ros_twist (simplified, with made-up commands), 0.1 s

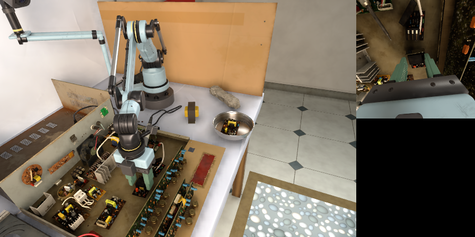R 477 -167 33, 0 0 -100, 61 79 0, 45. Camera 928 -160 557, -78 21 -58, 31 95 -7

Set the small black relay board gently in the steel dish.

twist: {linear: {x: 0.000, y: 0.000, z: -0.009}, angular: {x: 0.00, y: 0.00, z: 0.00}}
gripper: {position: 0.038}
